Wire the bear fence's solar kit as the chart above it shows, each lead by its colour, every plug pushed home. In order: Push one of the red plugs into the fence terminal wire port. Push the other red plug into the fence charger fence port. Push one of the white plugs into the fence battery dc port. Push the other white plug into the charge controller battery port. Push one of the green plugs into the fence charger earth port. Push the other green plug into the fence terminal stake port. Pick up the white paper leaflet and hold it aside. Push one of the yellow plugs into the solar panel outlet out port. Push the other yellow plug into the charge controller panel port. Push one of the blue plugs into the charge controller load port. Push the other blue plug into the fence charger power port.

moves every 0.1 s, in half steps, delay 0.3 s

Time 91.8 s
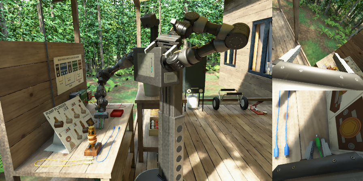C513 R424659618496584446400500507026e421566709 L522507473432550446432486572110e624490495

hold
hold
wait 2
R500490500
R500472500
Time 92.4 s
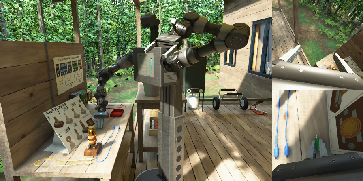C513 R424659618496584446400500507012e421566709 L522507473432550446432486572110e624490495

R498446502
R498422506500504498500
R497404514500512498500
R493394524500520500500e494438540
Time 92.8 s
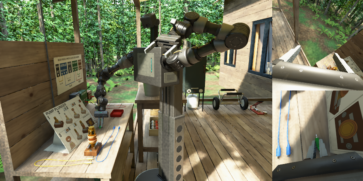C513 R424657618496584446400500507012e420564709 L522507473432550446432486572110e624490495

R488400542500530500500e502436550
R481416563500536500500e517440565
R478440587500538500500e535444579
R474458605500534500500
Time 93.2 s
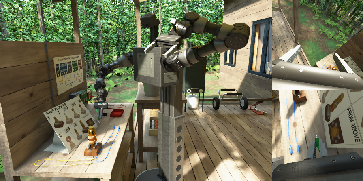C513 R423636621491584446401500516012e419555716 L522507473432550446432486572110e624490495

R473478615500530500500
R473490617500528500500
R471496619500528500500
R471500621500530500500
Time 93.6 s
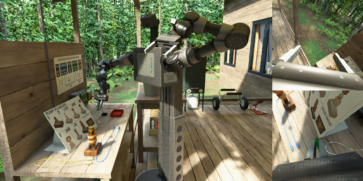C513 R418625639478584450408500540012e425543730 L522507473432550446432485572110e624490495

R471500621500530500500
R473500621500530500500
R471500621500530500500
R473502621500530500500
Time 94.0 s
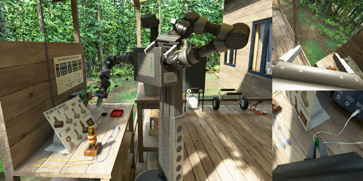C513 R412624662469584455418500557012e438532746 L522507473432550446432485572110e624490495

R471502621500530500500
R473500619500530500500e543464522
R473500621502530502500e545470522
R473500621502532502500e539474518
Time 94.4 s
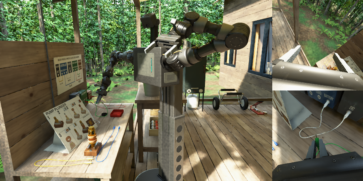C513 R407624686461584462431501573012e449522754 L522507473432550446432486572110e624490495

R473500623500532500500
R475500621500530500500
R473500621500530500500
R473500621502530500500
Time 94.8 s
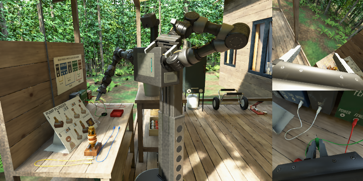C513 R401624710453584472448500586012e457515758 L522507473432550446432486572110e624490495

R473502621502530500500
R475500621502528500500
R475502621500526500500
R475506623500524500500e502514502
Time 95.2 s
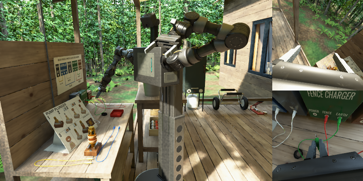C513 R397624731449584480464500593012e461512760 L522507473432550446432486572110e624490495

R477512613500528500500e494522500
R480520593502532500500
R479532567502532500500
R470542539502528500500
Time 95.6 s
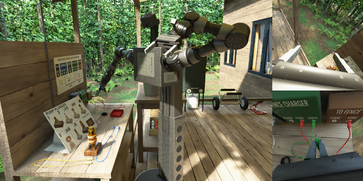C513 R391625758447584491483501599012e461512760 L522507473432550446432485572110e624490495

R465542519500520500500
R468530507500512500500
R478516503502508500500
hold
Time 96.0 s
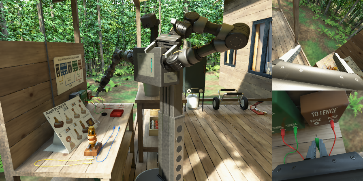C513 R386632770446584502504500600012e456519758 L522507473432550446432486572110e624490495

hold
hold
hold
R486502501
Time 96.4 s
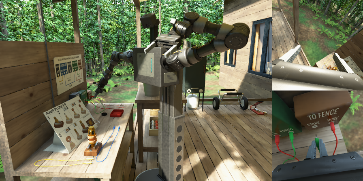C513 R382635771446584505509500600012e452523756 L521507473432550446432486572110e624490495

R474506503498500500500
R466506505
R468504505
R474500503
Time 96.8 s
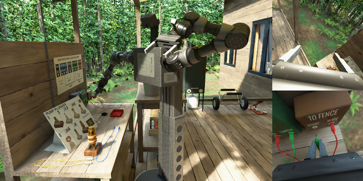C513 R381635771446584505508500600012e451523756 L522507473432550446432486572110e624490495

R480500501
R482498501
R478498501
R470500503
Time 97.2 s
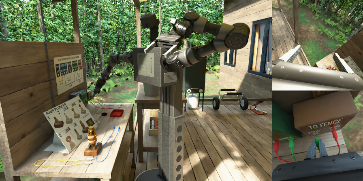C513 R375636772446584504509501600012e448526754 L522507473432550446432486572110e624490495

R468502503
R466502503
R464502503
R468502503
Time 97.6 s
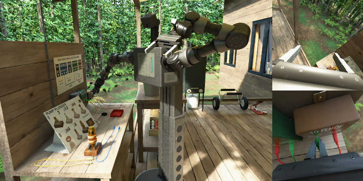C513 R372635772447584504509501600012e446528753 L522507473432550446432485572110e624490495

R468502503 L492498504e509488514
R480502501502500506500 Le511488516
R492502500
R498502500
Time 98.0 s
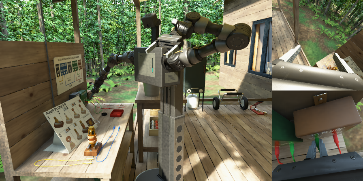C513 R371635772448586504508501600012e445529751 L523507473432550446432485572110e624490495

R502502498
R502502498 L496502498e489512484
hold
hold
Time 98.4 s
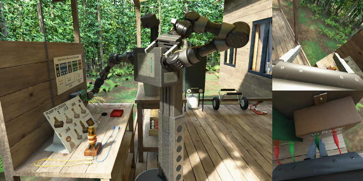C513 R371635772447585505508500600012e446528752 L522507473432550446432486572110e625488497

R502502498 L498500500e506488510
Le506490508
hold
hold
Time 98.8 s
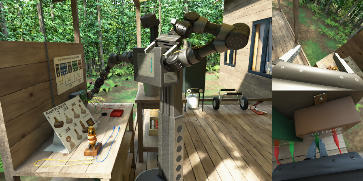C513 R371635772446584505509500600012e446528752 L522507473432550446432485572110e624490495

R502502498500500498514 L502500498e496510492
hold
hold
R500498500
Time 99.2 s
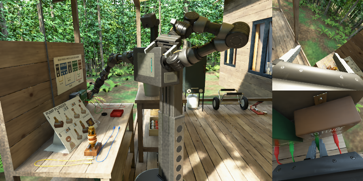C513 R371635772446584504508500600012e446528752 L522507473432550446432486572110e625489496

R506492500
R518480499
R531464487498498502500
R539448468496494502500
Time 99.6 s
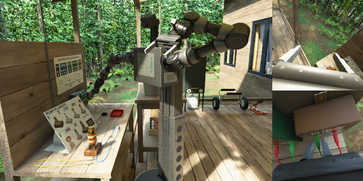C513 R372636772446584504508500600026e446528752 L522507473432550446432486572110e624490495

R536444439490486504540
R522450409484478505540e549464522
R509462386478470505540
R499470376478468505540
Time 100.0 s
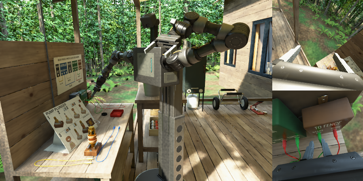C513 R377630770446584503507501600026e452522756 L521507473432550446432486572110e624490495

R497474376478468505529
R497474372476468507500
R499472376476468507500
R501470376478468507500
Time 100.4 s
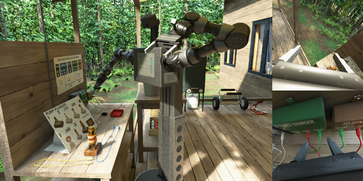C513 R379620746444581480487515598070e459516759 L522507473432550446432486572110e624490495

R501470376478468505500
R499470374476468505500
R499472376476470507500
R499472376478470507500
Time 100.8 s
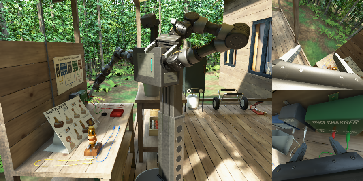C513 R380615722448573456465528589077e458516759 L522507473432550446432486572110e624490495

R501470378478468507500
R503468378478468507500
R503468376478468505500
R503470378478468505500
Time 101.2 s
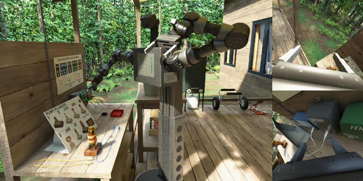C513 R380609697456563436446539575077e454519757 L522507473432550446432486572110e624490495

R501468378478470507500
R503470380478472507500
R503472382480472505500
R505476386480472505500e444532454
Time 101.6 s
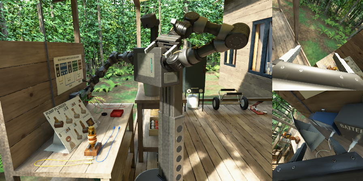C513 R380603673470550419430547555077e446525753 L522507473432550446432486572110e624490495

R504484400482474505500
R501492422484478505500
R502502446488484504500
R501504466492488502500
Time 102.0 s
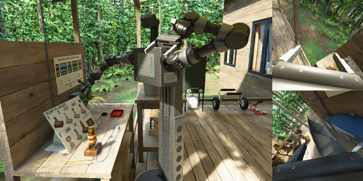C513 R381598650485537408420550533077e437532745 L522507473432550446432486572110e624490495

R503504482
R500502492498498500500
R500500498
hold
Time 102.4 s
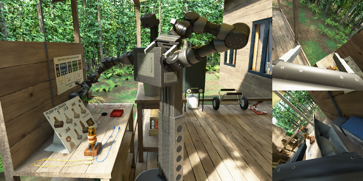C513 R381598640494530405416550521077e429536738 L522507473432550446432486572110e624490495

hold
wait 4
R499504486
R497508470
R496516450
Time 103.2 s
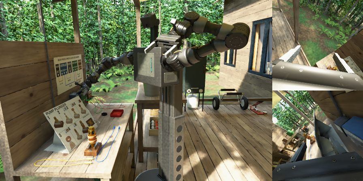C513 R381598639495529405416550520077e429537737 L522507473432550446432486572110e624490495

R497518438
R497518438
R496516444
R498512460
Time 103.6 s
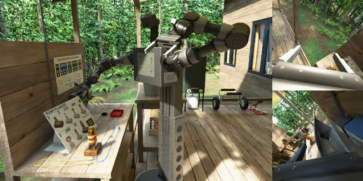C513 R381599636495529405416550520077e426539734 L522507473432550446432486572110e624490495

R499508474
R500504488
hold
hold
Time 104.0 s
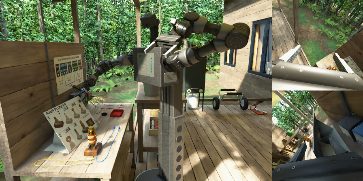C513 R380603623495529405416551520077e422544727 L522507473432550446432486572110e624490495

hold
R500500500500500500460
R500500500500500500460
R500500500500500500460
R500500502500500500460
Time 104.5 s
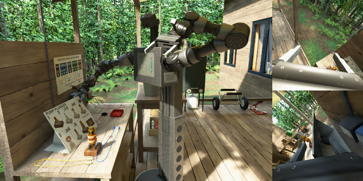C513 R380603621495529405416550520077e422544726 L522507473432550446432486572110e624490495

R500500502500500500460
R500500500500500500465
hold
hold
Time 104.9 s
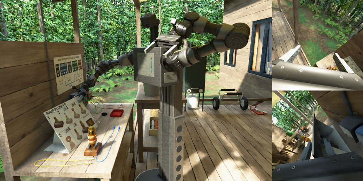C513 R380604621495529405416550520039e422544726 L522507473432550446432486572110e624490495

R500502500500500500500
hold
R500494500
R500482500
R500464500
R500446500
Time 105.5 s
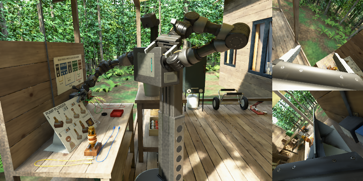C513 R380603621495529405416550520003e422544726 L522507473432550446432486572110e624490495

R502426500494498502500
R504412502
R506400502494494500500
R510390502494492500500
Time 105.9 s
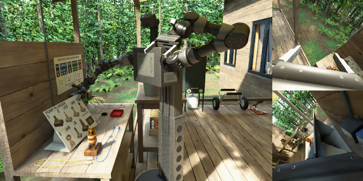C513 R380598621495532405416550521003e422541728 L521507473432550446432486572110e624490495

R512384502494488500500
R514382505494488502500e509458518
R516380505494488502500
R516380507494490502500
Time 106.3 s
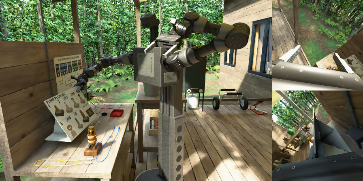C513 R381580622499531405415550518003e424533733 L522507473432550446432486572110e624490495

R520382507494490500500
R524388509494490500500
R528394511494490502500
R533406515494490502500
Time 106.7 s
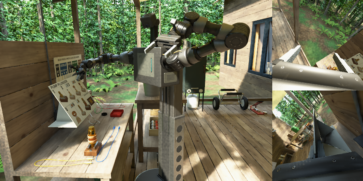C513 R384557623507531405414550510003e426525736 L522507473432550446432486572110e624490495

R537422516494490500500
R539438518494490500500
R537452518496492500500
R535464515496494500500
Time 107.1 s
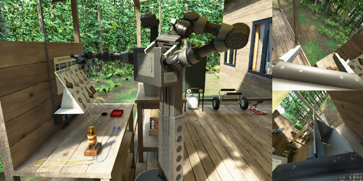C513 R390537626514531406413550503003e428520738 L522507473432550446432486572110e624490495

R530476511496496500500
R524484509496496500500
R514490507
R506494502
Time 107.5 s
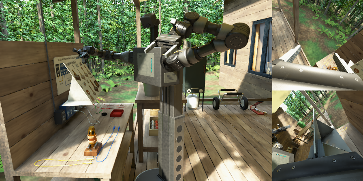C513 R396527629519530407413550498003e431519741 L522507473432550446432486572110e624490495

R502498500496500498500
R500498500
R500498500
R500496500496500500500
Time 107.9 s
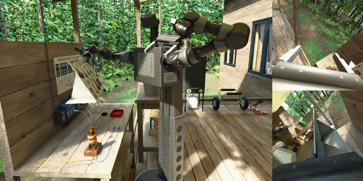C513 R400525630521530407413550496003e432519742 L522507473432550446432486572110e624490495

B500500497
B500500491
B500500484
B500500478
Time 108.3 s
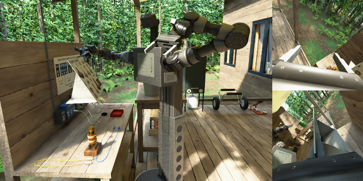C513 R400525630521530407413550496003e432519742 L522507473432550446432486572110e624490495

L498500502e506492508 B500500472
R500498502 B500500466
B500500460
L500498502 B500500454
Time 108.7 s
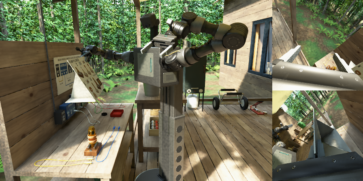C513 R401525635519530406413550499003e437519746 L517507474431550448434485574110e619490492

R500498502 B500500449
B500500445
B500500440
R502498502 B500500434
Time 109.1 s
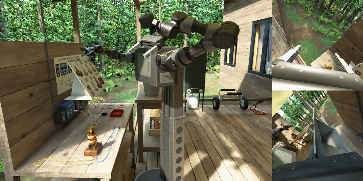C513 R402525650509530405414550508003e452519758 L501507478426550455442486580110e604489485

Le494506494 B500500431
L500500500 B500500426
R502498500496502500500 B500500424
B500500421
